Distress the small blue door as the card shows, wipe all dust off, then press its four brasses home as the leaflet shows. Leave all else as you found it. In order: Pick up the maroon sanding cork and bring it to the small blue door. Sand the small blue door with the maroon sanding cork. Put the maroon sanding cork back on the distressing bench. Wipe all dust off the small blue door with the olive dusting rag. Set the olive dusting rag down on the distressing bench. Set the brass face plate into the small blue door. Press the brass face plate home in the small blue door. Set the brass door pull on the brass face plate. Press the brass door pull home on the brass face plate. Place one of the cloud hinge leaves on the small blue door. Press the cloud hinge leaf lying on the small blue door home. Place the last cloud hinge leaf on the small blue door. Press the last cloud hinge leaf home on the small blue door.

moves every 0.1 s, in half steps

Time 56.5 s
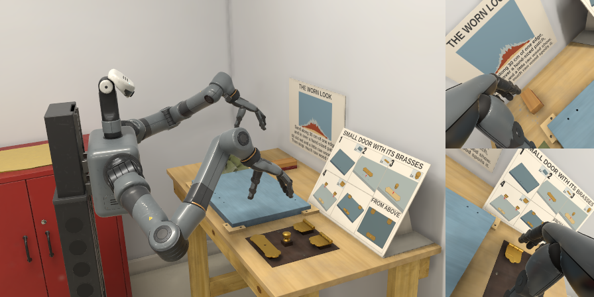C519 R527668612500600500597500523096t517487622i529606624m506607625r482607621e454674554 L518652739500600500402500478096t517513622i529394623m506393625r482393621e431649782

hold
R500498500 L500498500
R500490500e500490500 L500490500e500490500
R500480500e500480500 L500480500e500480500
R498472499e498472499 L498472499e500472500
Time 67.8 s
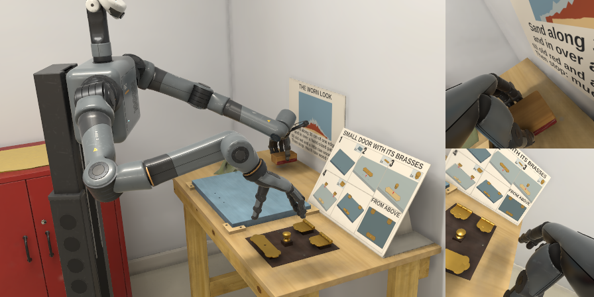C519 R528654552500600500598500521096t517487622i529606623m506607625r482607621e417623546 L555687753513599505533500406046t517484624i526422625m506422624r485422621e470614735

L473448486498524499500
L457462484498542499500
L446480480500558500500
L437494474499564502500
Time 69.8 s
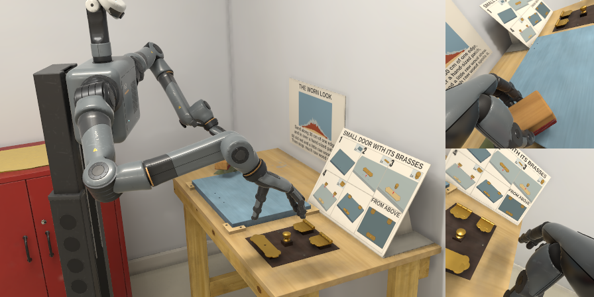C519 R528654552500600500598500521096t517487622i529606623m506607625r482607621e417623546 L491678722496599488405500531046t517484624i526422625m506422624r485422621e417579788

L437504470499568502500
L442504472499562502500
L447504476499556502500
L453506478499550502500e534468489
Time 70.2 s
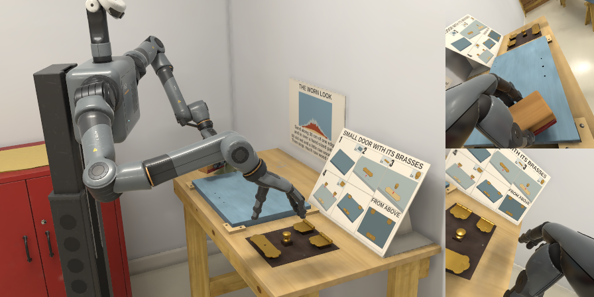C519 R528654552500600500598500521096t517487622i529606623m506607625r482607621e417623546 L477679716490599491433500574046t517484624i526422625m506422624r485422621e419573787

L453508476499550502500
L455508479502550501500
L460520481501542503500
L474542488501524503500
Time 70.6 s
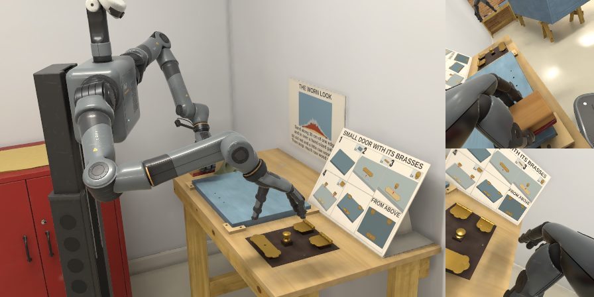C519 R528654552500600500598500521096t517487622i529606623m506607625r482607621e417623546 L467681711487599495462500592046t517484624i526422625m506422624r485422621e427570785

L489552496
L498544499
L500526500
L500510500
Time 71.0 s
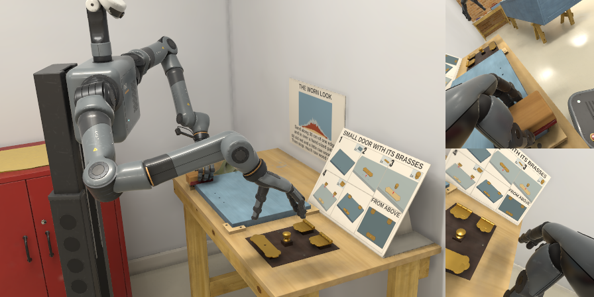C519 R528654552500600500598500521096t517487622i529606623m506607625r482607621e417623546 L466689710487599496465499594046t517485624i526423624m506423624r485423621e432574784

hold
hold
hold
R502500501 L501508492493500497500
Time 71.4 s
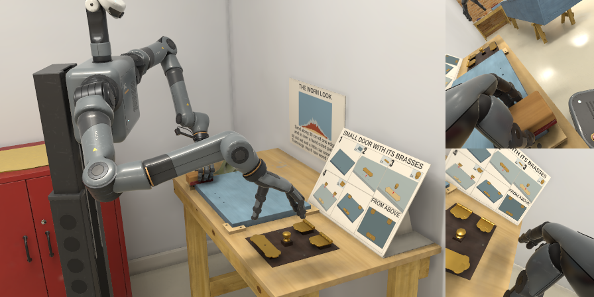C519 R528654552500600500598500521096t517487622i529606623m506607625r482607621e417623546 L466689710487599496465499594046t517485624i526423624m506423624r485423621e432575784

L504512482483500494500e513510494
L508514473479500492500i498522495m500510498r500505499
Re501500498 L511512466485500494500e527518491
Re503500499 L514512452490500498500e570498467
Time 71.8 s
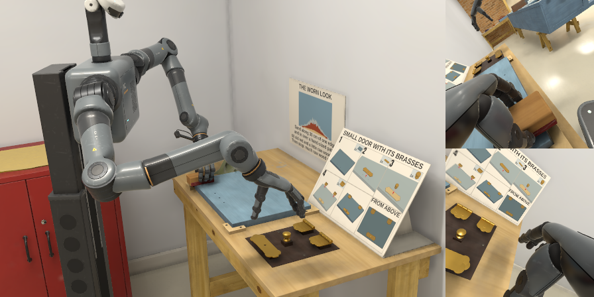C519 R528654552500600500598500521096t517487622i529606623m506607625r482607621e417623546 L467689706491599485465511593046t517485623i526423625m506423624r485423621e435576783

L518514447
L520514452498500499500
L518512451
L524512430
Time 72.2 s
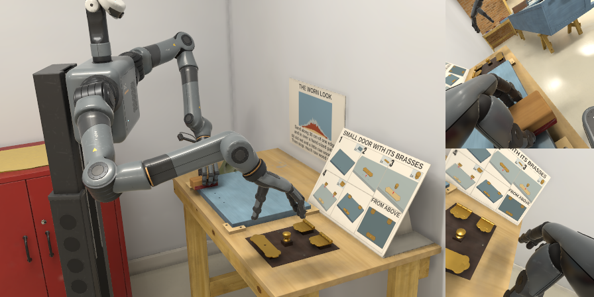C519 R528654552500600500598500521096t517487622i529606623m506607625r482607621e417623546 L471689696491598485465511593046t518485623i526423625m506423624r485423621e454569770

L534512408
L542512394
L543512392
L543512392
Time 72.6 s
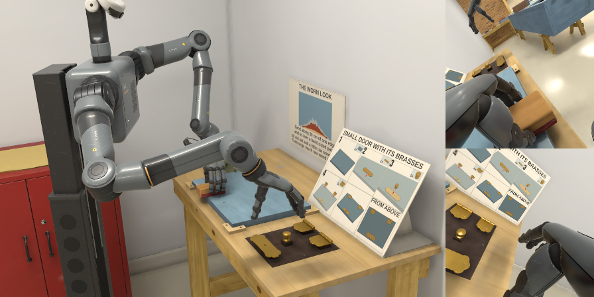C519 R528654552500600500598500521096t517487622i529606623m506607625r482607621e417623546 L479689677491599486465510593046t518485623i526423625m506423624r485423621e472566747

R504500501 L544510395
L541510396
L543510397
L543510397
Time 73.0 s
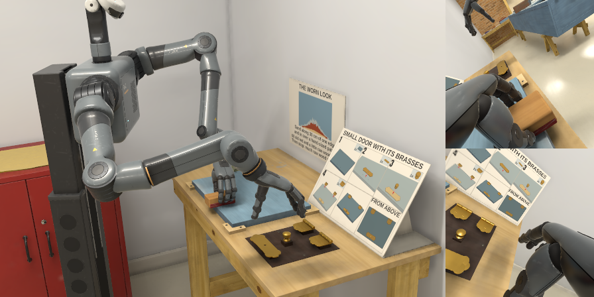C519 R528654552500600500598500521096t517487622i529606623m506607625r482607621e418623546 L488689655491599485465510593046t518485623i526423625m506423624r485423621e479567726

R501502498 L542510394
L542510394
L541510398498500499500
R503502499 L534508416509500504500
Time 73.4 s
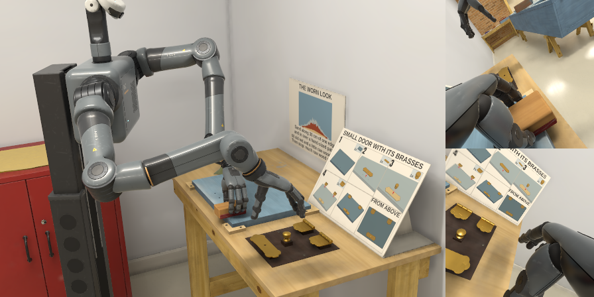C519 R528654552500600500598500521096t517487622i529606623m506607625r482607621e417623546 L497690633491599486466510593046t517485623i526423625m506423624r485423621e480570708

L523504438521500508500
L509504476528500511500
L493508519530498511500
L476512564521498508500
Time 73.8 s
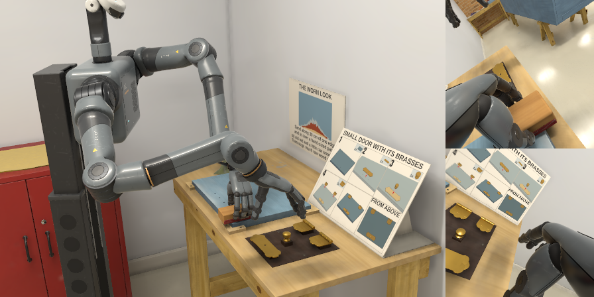C519 R528654551500600500598500521096t517487622i529606623m506607625r482607621e417623545 L499689627484599504465491593046t517485623i526423625m506423624r485423621e476566691

L462512597
R504498508 L457514614e505468543
L457514614e505472544
L454514611e505480549
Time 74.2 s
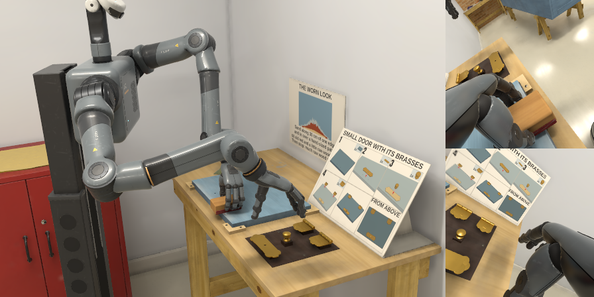C519 R528654552500600500598500521096t517487622i529606623m506607625r482607621e418623546 L491689648483598505465489593046t517485623i526423625m506423624r485423621e476558699

L455514609e506486553
R501502498 L455512609e504490557
R501500498 L455514609e503494559
L457514610e501496565
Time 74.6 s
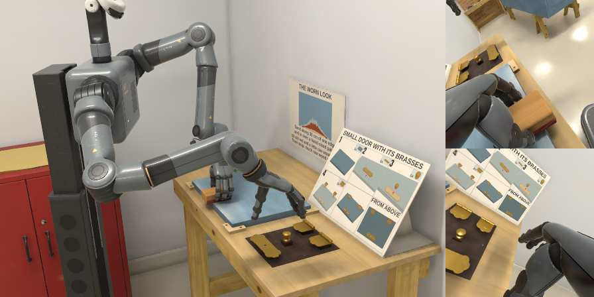C519 R528654551500600500598500521096t517487622i529606623m506607625r482607621e418623546 L482689668483598505465489593046t517485623i526423625m506423624r485423621e477555712

L455512614e498502585
L455512614507500505500e491510616
R501500503 L455514614e477516635
L455514614e461520637
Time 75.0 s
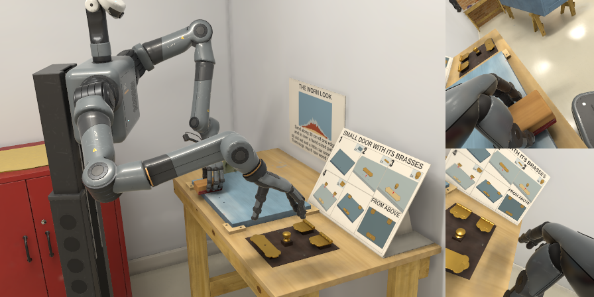C519 R528654551500600500598500521096t517487622i529606623m506607625r482607621e417623546 L474689690484599506465489593046t517485623i526423625m506422624r485423621e474555736

L453512613e446522633
R502498505 L457510593491500501500e418534644
L467506565476500495500
L485508529473500492500
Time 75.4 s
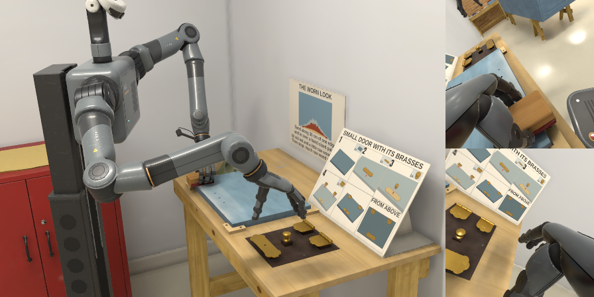C519 R528654552500600500598500521096t517487622i529606623m506607625r482607621e418623546 L467689706485599500465495594046t517485623i526423625m506422624r485422621e454562768

L502508494476500491500
R500502496 L516508463482500491500
L533512429i498524494m500512497
L544512401
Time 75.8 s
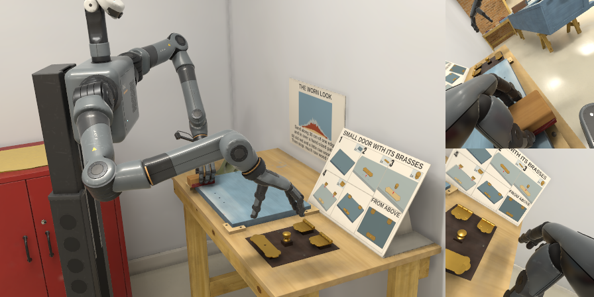C519 R528653552500600500598500521096t517487622i529606623m506607625r482607621e418623546 L467689703491599486465511593046t517485623i526423625m506422624r485423621e448571775

R506506496 L548512390496500500500
L545510393
R501500503 L540510393
L540510393e564516402
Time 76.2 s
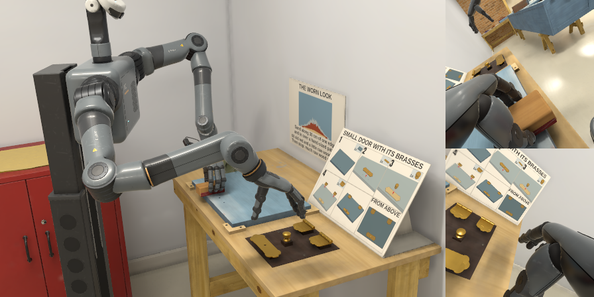C519 R528654552500600500598500521096t517487622i529606623m506607625r482607621e417623545 L478689679491599486465510593046t518485623i526423625m506423624r485423621e468570755

L542510394e553512405
L542510394e542512398
L541510396e532512403
L541510398e523512404
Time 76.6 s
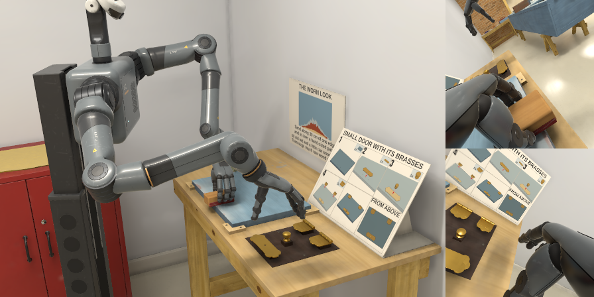C519 R528654552500600500598500521096t517487622i529606623m506607625r482607621e417624545 L487689657491599486465510593046t518485623i526423625m506423624r485423621e478569731

R504498501 L541510398e516518406
L541510398e508520409
L541510396e502524409
L537508407502500501500e494514408
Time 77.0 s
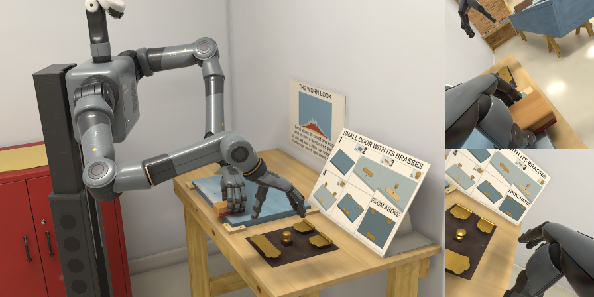C519 R528654552500600500598500521096t517487622i529606623m506607625r482607621e418623546 L495690639491599486465510593046t518485623i526423625m506423624r485423621e480570710

R501502498 L528504425515500506500e483496402
L515504459526500512500e477484408
L499506497530500511500e480480435
L485506541526498510500
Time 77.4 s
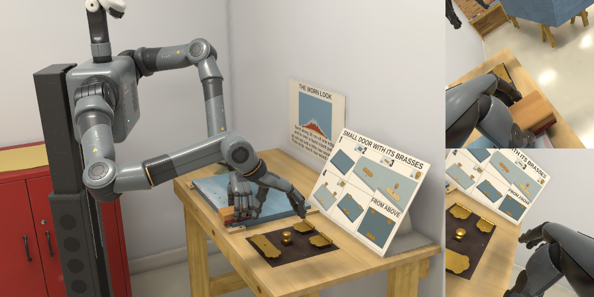C519 R528654551500600500598500521096t517487622i529606623m506607625r482607621e417623546 L500690626485599499466496594046t517485623i526423625m506423624r485423620e477567692

L468510580
L461512605506500502500
R505500504 L458512612
R503500503 L455512614
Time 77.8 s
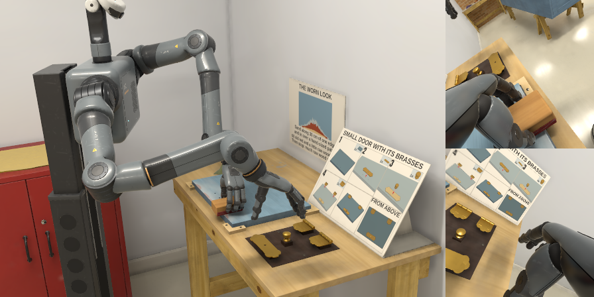C519 R528654552500600500598500521096t517487622i529606623m506607625r482607621e417623546 L492689645483598506465488593046t517485623i526423625m506423624r485423620e476559697

L454512611
L453512613
L454512611
L454512611
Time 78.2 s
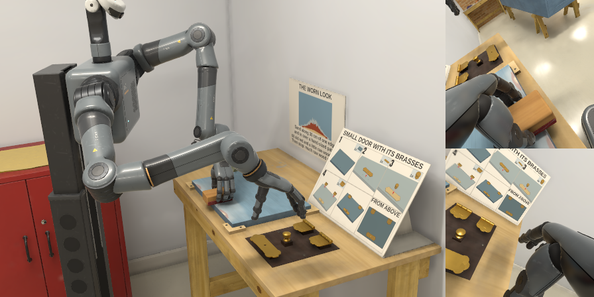C519 R528654551500600500598500521096t517487622i529606623m506607625r482607621e418623546 L485689663483598506465488593046t517485623i526423625m506423623r485423621e477555710

L454512611
R500500500 L455512614e496506603
L455512614e485514637
L453512613e469518640
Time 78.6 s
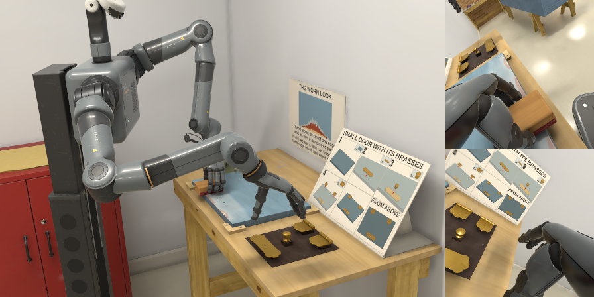C519 R528654551500600500598500521096t517487622i529606623m506607625r482607621e417623546 L475689687484598506465488593046t517485623i526423625m506423623r485423621e475555732

L453512615e453518636
L455510603499500502500e433526639
L462506580484500498500
L475504555481500495500
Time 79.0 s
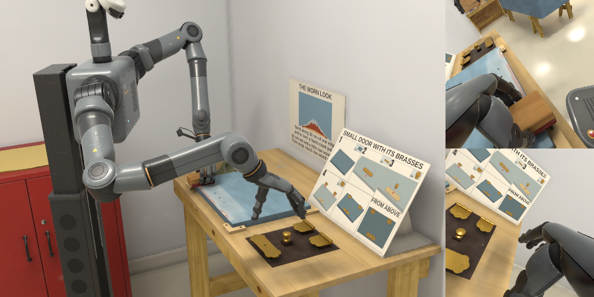C519 R528654551500600500598500521096t517487622i529606623m506607625r482607621e417623546 L467690706485599500465494594046t517485623i526423625m506423623r485423621e458561764

L491504531491500496500
L499502508
R502504494
hold
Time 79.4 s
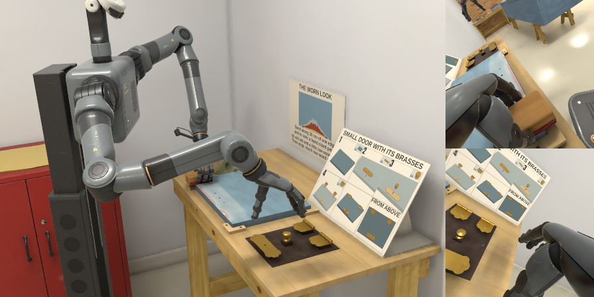C519 R528654552500600500598500521096t517487622i529606623m506607625r482607621e418623546 L465690709487599496465499594046t517485623i526423625m506423623r485423621e451563772

L501504492494500498500
L506508479483500494500
L513510466478500492500
L528512442486500493500
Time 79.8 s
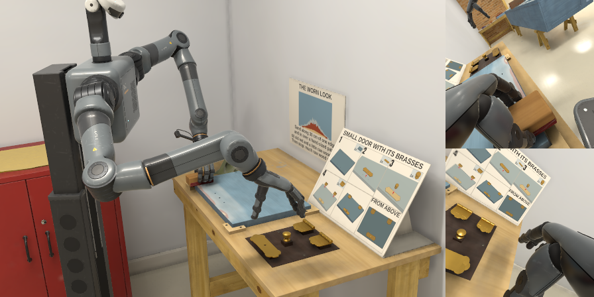C519 R528653552500600500598500521096t517487622i529606623m506607625r482607621e418623546 L466690705490599487465508593046t517486623i526424625m506423623r485423621e446569776

L542512411
L548512388494500498500
L547512387e583518420
L541512391e577516409
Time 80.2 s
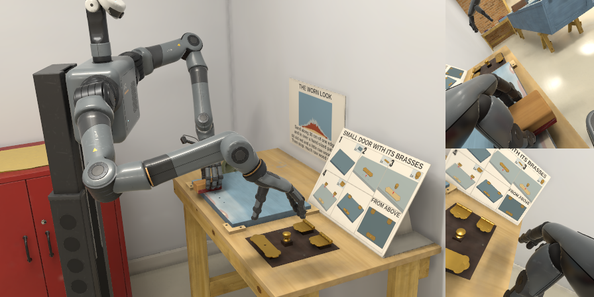C519 R528654551500600500598500521096t517487622i529606623m506607625r482607621e417623546 L476690686491599487465509593046t518486623i526423625m506423624r485424621e464570761

L538510393e565518407
L540510393e553516409
L543512392e543518407
R504504500 L542512394e535516402
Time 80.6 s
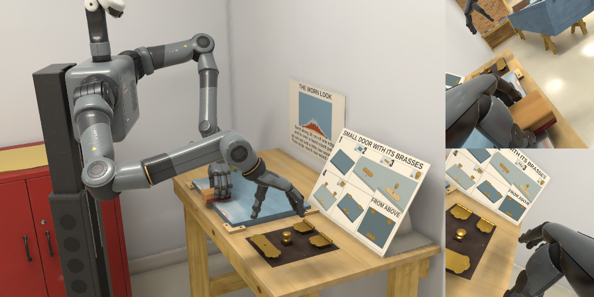C519 R528653552500600500598500521096t517487622i529606623m506607625r482607621e417623546 L484690664491599486466510593046t518486623i526423625m506423624r485424621e476569739

L541510396e525514405
L541510396e518520406
R503502499 L542510394e511522408
L541510396e504524410
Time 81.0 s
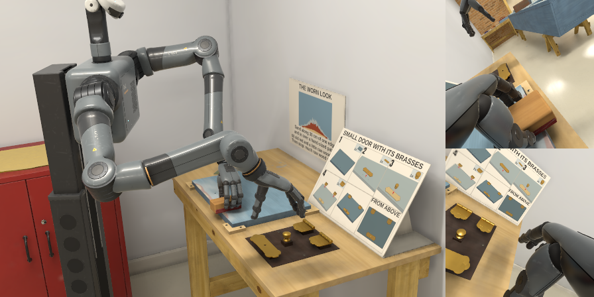C519 R528654552500600500598500521096t517487622i529606623m506607625r482607621e417623546 L493690643491599486466510593046t518486623i526423625m506423624r485424621e480569717

L538510399497500501500e497522411
L530506419511500506500
L529504451522500508500
L544506502528498511500
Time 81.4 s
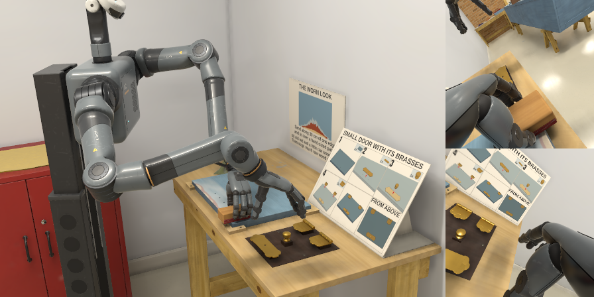C519 R528654552500600500598500521096t517487622i529606623m506607625r482607621e418623546 L500690627487599495466500594046t518486623i526423625m506423624r485424620e478569697

R500500500 L554508555528498511500e507512520
L532510591517498506500e514502552
R505500508 L499512606
L475514606504500501500
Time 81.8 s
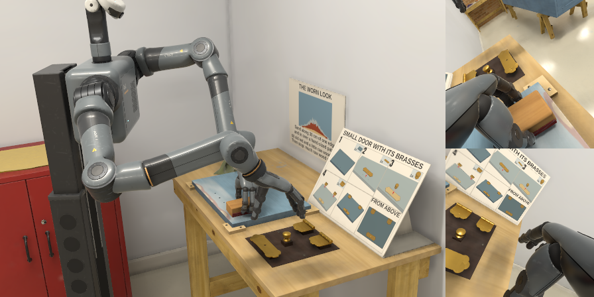C519 R528654552500600500598500521096t517487622i529606623m506607625r482607621e417623546 L506690641483598506465488593046t517486623i526424625m506423623r485423620e479567704

L464512602
L458512600
L458514602
R501500503 L459514602
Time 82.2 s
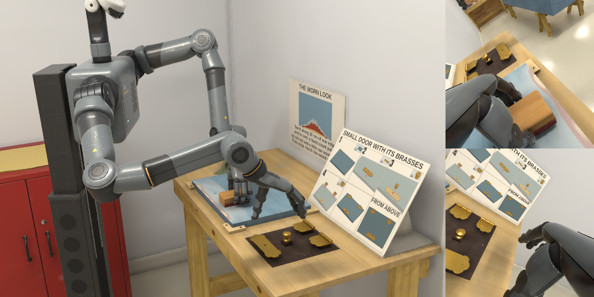C519 R528654551500600500598500521096t517487622i529606623m506607625r482607621e418623546 L499689660484598506465488593046t517486623i526424625m506423623r485423620e479561715

R501500503 L459514602
L458514602
L458514602
R500500500 L458514600e483502579
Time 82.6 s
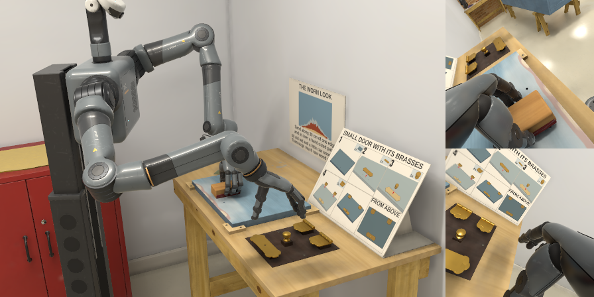C519 R528654552500600500598500521096t517487622i529606623m506607625r482607621e418623546 L492689677484598506465489593046t517486623i526424625m506423623r485423620e476558729

L457512597500500504500e474510597
L463510580489500500500e457530627
L472508558477500493500e430560653
L489510519471500491500
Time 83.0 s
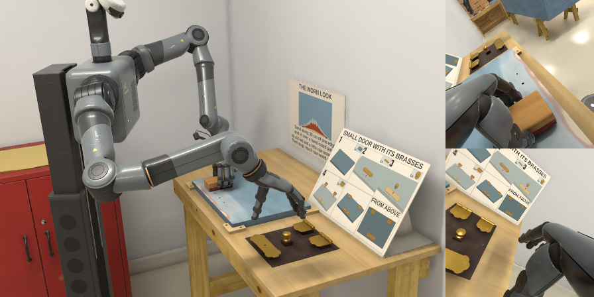C519 R528654552500600500598500521096t517487622i529606623m506607625r482607621e417623546 L484690693486599497465498594046t516486623i526424625m506423623r485423621e466564756

L507510488474500490500
L525510452484500492500
L535512417
R508508490 L541512396
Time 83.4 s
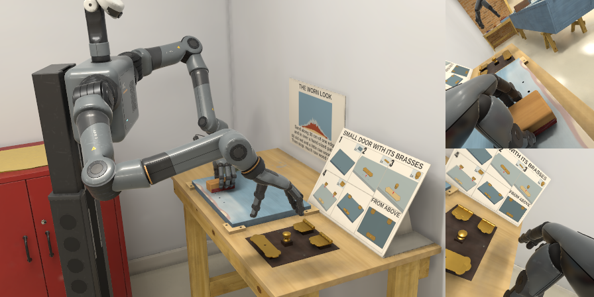C519 R527653553500600500598500521096t517487622i529606623m506607625r482607621e418623546 L488689686491599486465511593046t518486623i526424625m506423624r485424621e464572761

L541512396
R503502499 L537512401
R500498504 L533512408
L535510406494500498500
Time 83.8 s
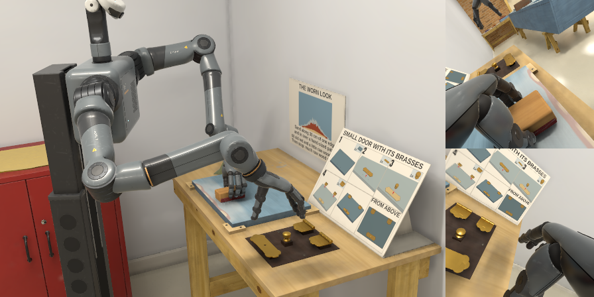C519 R528654551500600500598500521096t517487622i529606623m506607625r482607621e417623545 L497690665491599486466510593046t518486623i526424625m506424624r485424620e477570739

L535510406
R506504500 L530508419507500505500
L522506440522500510500
L507506477528500511500
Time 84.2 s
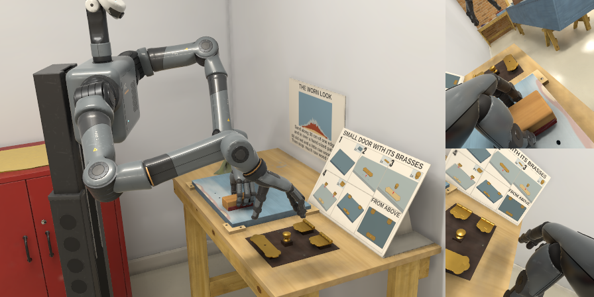C519 R528654552500600500598500521096t517487622i529606623m506607625r482607621e418623546 L503690649487599494465501594046t518486623i526424625m506424623r485424620e480569719

L491508518528500511500
L476510559521498508500
L464512591
L459514604
